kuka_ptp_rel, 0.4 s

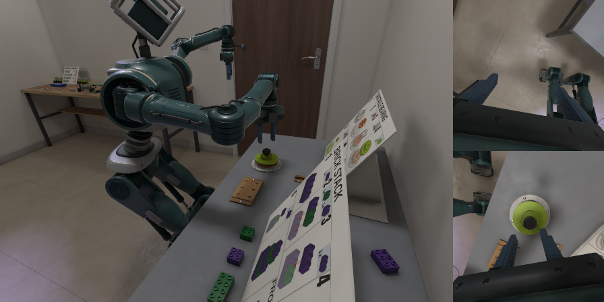R joints 82 25 -78 96 -96 99 138, 459 -71 119, 0 -1 -100, 93 37 0, 42. L joints 27 108 -6 116 115 -102 24, 299 424 274, 0 0 -100, 0 -100 0, 110. Torso joints 303. Base. Camera 384 -884 490, -9 89 -46, 100 7 -6

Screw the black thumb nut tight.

R: PTP_REL {A1 5.83, A2 12.43, A3 -0.51, A4 10.98, A5 7.77, A6 0.44, A7 -14.27}
L: PTP_REL {A1 -0.02, A2 -0.11, A3 0.02, A4 -0.02, A5 -0.08, A6 -0.06, A7 0.02}
